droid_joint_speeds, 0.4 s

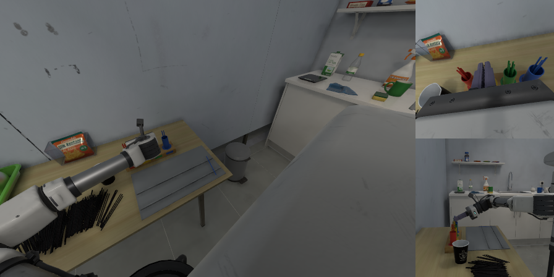R joints -43 95 94 124 154 76 90, 823 -138 152, 91 -5 -42, -5 -100 0, 3. Torso joints 520. Base. Camera 234 -56 572, 58 -50 -64, -66 -75 0

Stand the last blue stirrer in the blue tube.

[0.00, 0.00, 0.00, 0.00, 0.00, 0.00, 0.00, 0.88, 0.000, 0.000, 0.000, 0.000]
